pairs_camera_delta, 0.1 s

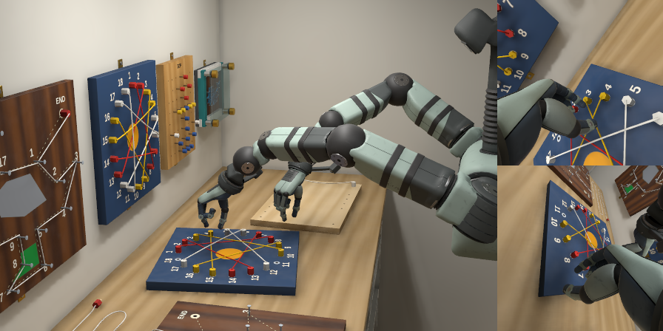R 106 129 1707, 0 96 27, -71 20 -68, 14, tips 13 21 104, 13 58 106, 6 37 62, -8 34 55. L -89 147 1657, 1 96 27, 94 8 -32, 14, tips 13 -21 105, 13 -58 105, 5 -36 62, -8 -34 56. Base. Camera 1482, -1 -96 -27

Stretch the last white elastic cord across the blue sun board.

R: position x=+0 y=+0 z=-1 thumb thumb_x=+0 thumb_y=+0 thumb_z=+0 index index_x=+0 index_y=+0 index_z=+0 middle middle_x=+0 middle_y=+0 middle_z=+0 ring ring_x=+0 ring_y=+0 ring_z=+0 | L: position x=+0 y=+0 z=-1 grip=+1 thumb thumb_x=+0 thumb_y=+0 thumb_z=+0 index index_x=+0 index_y=+0 index_z=+0 middle middle_x=+0 middle_y=+0 middle_z=+0 ring ring_x=+0 ring_y=+0 ring_z=+0 | base forward=+0 left=-4 turn_left=-0.5
